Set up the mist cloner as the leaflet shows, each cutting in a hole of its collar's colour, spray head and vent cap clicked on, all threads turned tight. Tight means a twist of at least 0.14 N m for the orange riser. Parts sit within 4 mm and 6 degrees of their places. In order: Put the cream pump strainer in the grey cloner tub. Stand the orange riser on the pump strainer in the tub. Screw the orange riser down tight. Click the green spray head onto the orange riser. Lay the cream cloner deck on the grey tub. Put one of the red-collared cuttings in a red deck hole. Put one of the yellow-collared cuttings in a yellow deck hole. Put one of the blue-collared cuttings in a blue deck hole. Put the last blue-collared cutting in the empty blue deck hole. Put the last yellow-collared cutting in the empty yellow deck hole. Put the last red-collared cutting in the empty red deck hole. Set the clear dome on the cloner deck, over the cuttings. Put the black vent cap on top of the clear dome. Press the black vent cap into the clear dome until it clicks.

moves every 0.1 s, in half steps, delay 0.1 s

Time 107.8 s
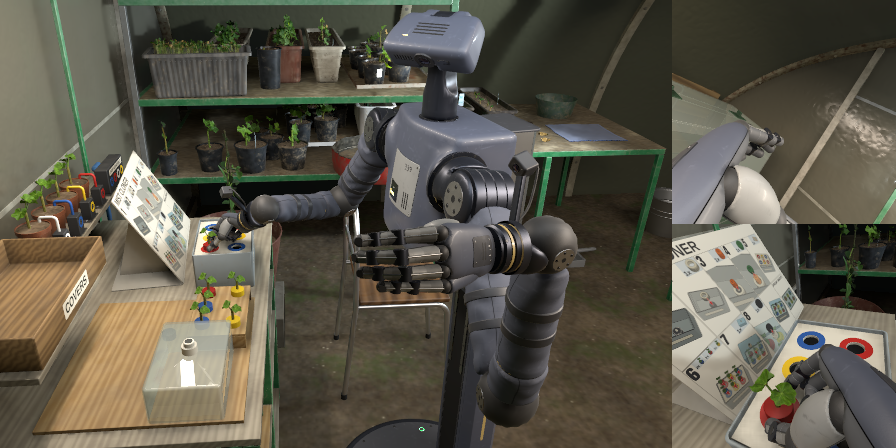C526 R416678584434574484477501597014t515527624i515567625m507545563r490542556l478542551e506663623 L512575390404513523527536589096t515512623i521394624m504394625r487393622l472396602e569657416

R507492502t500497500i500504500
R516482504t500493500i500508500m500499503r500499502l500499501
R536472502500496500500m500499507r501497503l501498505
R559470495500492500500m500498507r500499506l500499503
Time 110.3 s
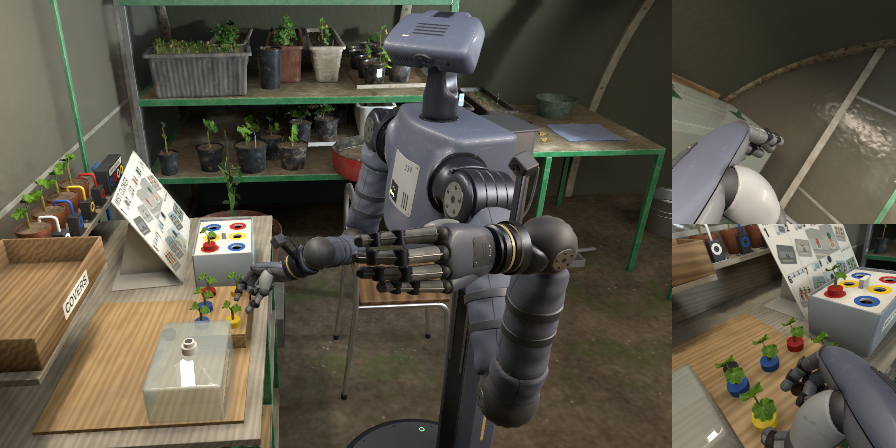C526 R447682520444573462443499582027t515518624i515576625m507543574r490540566l478539559e516678587 L512575390404513523527536589096t515512623i521394624m504394625r487393622l472396602e569658416

R487522491
R482532487498500499500
R477538486t500504500i500497500e492498494
R480532489t500505500i500496500e490498495
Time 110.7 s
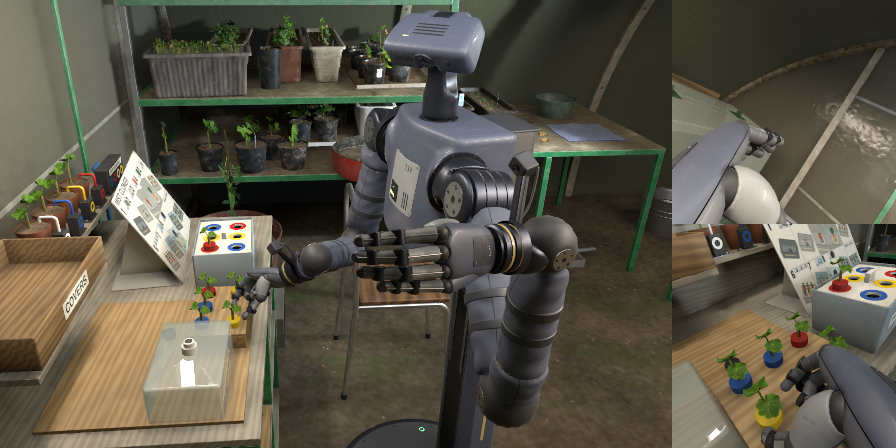C526 R445686518444573461443500582027t515518624i515576625m507543574r490540566l478539559e516678586 L512575390404513523527536589096t515512623i521394624m504394625r487393622l472396602e569658416

R490520493t500505500e494498495
R496510495t500504500i500496500
R499502498t500504500
Rt500504500i500497500
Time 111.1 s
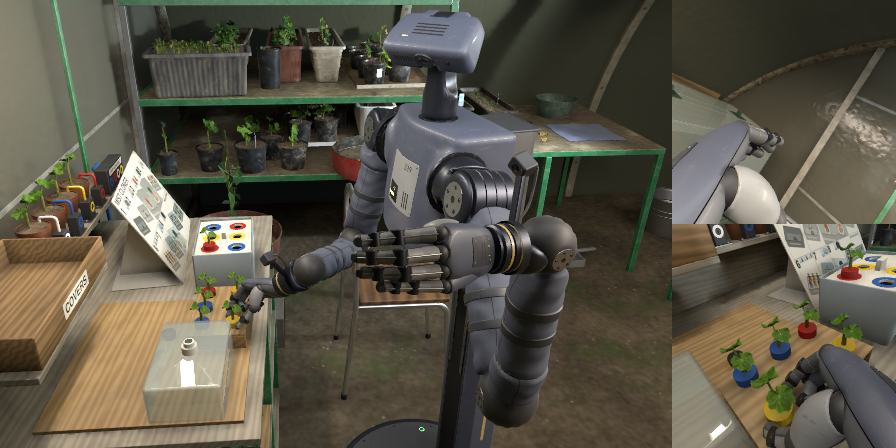C526 R442691516444573461443501582019t515523624i515571625m507543574r490540566l478539559e514678585 L512575390404513523527536589096t515512623i521394624m504394625r487393622l472396602e569657416

Rt499500500i499500500
R501500502500502500500t500504499i500496499m500500499r500500499
Rt500508498i501491498m500500497r500500497l501500498
R500500500t501511498i502489498
Rm500500497r500500497l501501497
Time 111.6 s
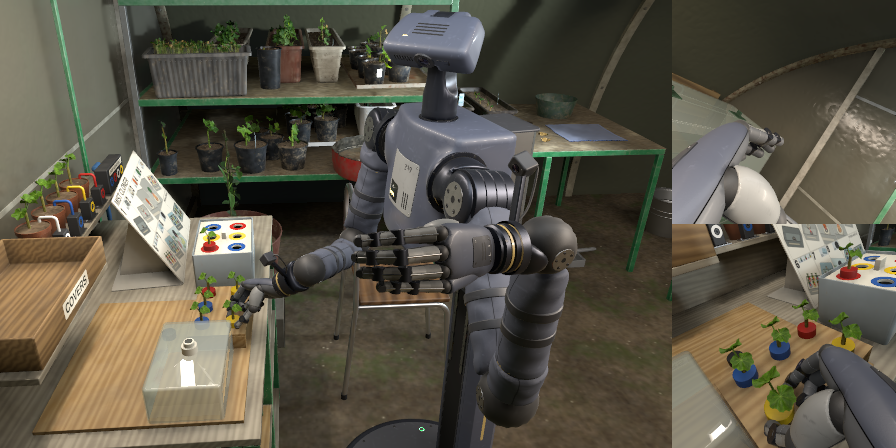C526 R442691516444573461444501583016t515525624i515570625m507544573r490540564l479539559e514678585 L512575390404513523527536589096t515512623i521394624m504394625r487393622l472396602e569658416

Rt501511497i501490498m500500497r500500497
Ri501490498m500500497l501500498
R500498500m500500497r500500497l500500498
R500488500
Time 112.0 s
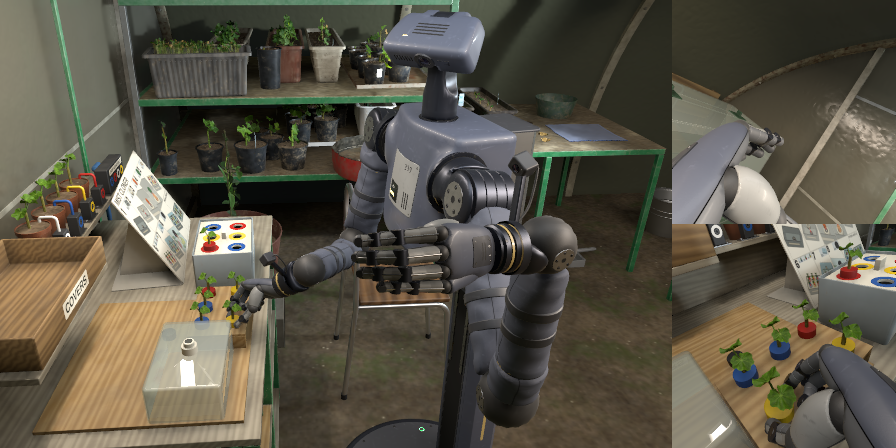C526 R442691516444573461444501583014t515527624i516568625m507544569r490540561l479540555e514678585 L512575390404513523527536589096t515512623i521394624m504394625r487393622l472396602e569658416

R501474502i501490498m500500497r500501497l500500498
R498454507
R492440517m500500497r500501498l500501498e480496504
R480440545e475492528
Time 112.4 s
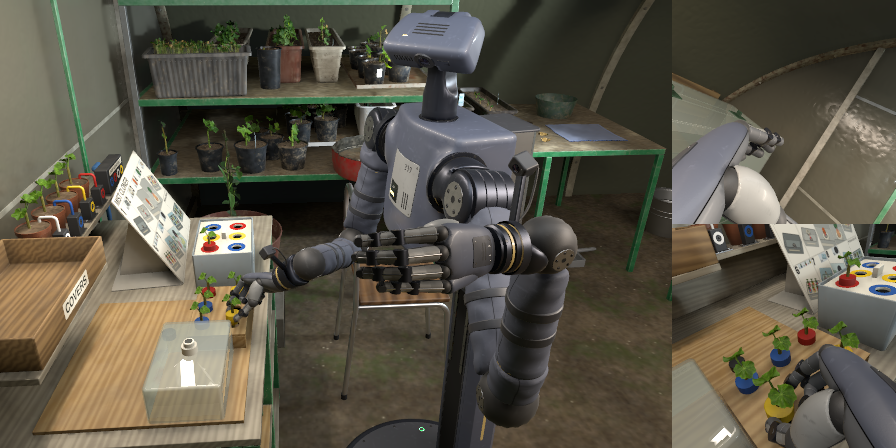C526 R442686517444573461444501583013t516528623i516568625m507544565r490541558l479540553e514678584 L512575390404513523527536589096t515512623i521394624m504394625r487393622l472396602e569658416

R471446573500498500500e477490550
R468448589m500501499r499501499l500501499e482486566
R467448595500498500500e485482569
R467448595e486480573
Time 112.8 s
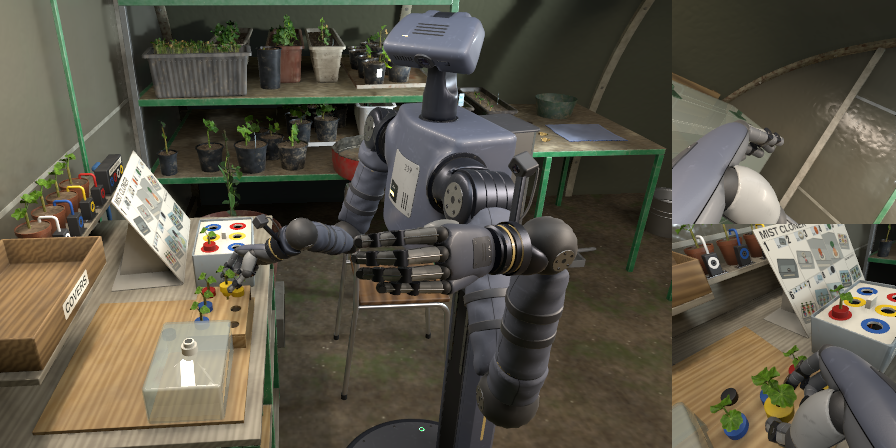C526 R437674530445573461443501582012t516528623i516567625m507544563r490541557l478541551e509675593 L512575390404513523527536589096t515512623i521394624m504394625r487393622l472396602e569658416

R470450596500498500500t500508499r500502500e488476572
R470450596e491474576
R472452598500498500500t501510498i501490497e495468574
R473454600e502464577
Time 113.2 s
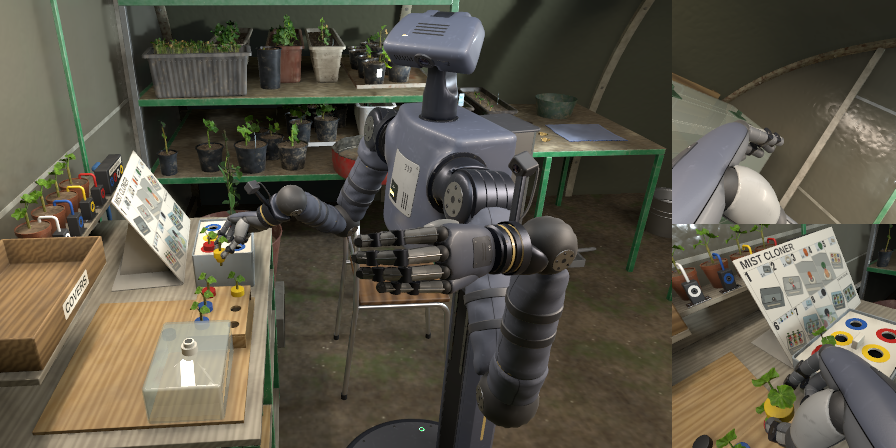C526 R430662551445573459441501581013t515528624i516567625m507545563r490543556l478542551e506670609 L512575390404513523527536589096t515512623i521394624m504394625r487393622l472396602e569658416

R471456600e508462577
R474464603501498502500
R475476605
R474496603
